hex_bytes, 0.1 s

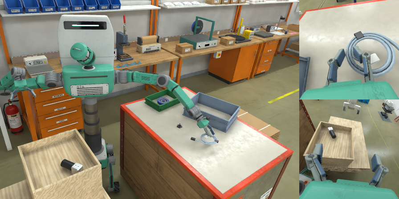R -770 818 1356, 42 50 -76, -87 -2 -49, 116. L 537 1078 1417, 63 57 -52, -64 0 -77, 25. Base. Camera 2041, 3 50 87, 100 -6 0

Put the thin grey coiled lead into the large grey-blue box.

8018028048008008000008457A57AB800800800FEE800800800
